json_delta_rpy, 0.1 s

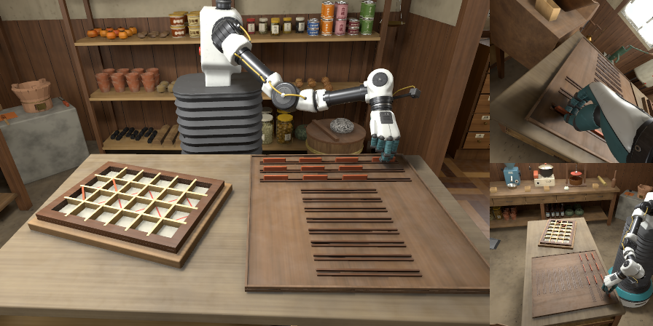R 491 -644 28, 0 0 -100, -8 -100 0, 0, tips 15 39 125, 21 54 125, 5 54 124, -9 38 59, -21 38 55. Base. Camera 49 -1523 531, 2 87 -50, 100 -4 -3

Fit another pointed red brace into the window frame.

{}
